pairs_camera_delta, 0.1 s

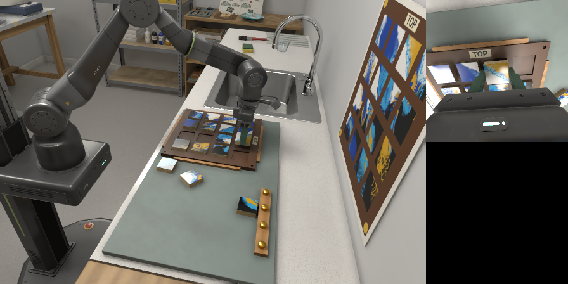R 106 -18 1038, -5 81 58, -20 56 -80, 51. Base. Camera 642, 5 -81 -58

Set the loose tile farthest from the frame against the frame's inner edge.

position x=+0 y=+10 z=+7 rotation rx=+0.0 ry=+0.0 rz=+0.0 grip=-11 | base forward=+0 left=+0 turn_left=+0.0
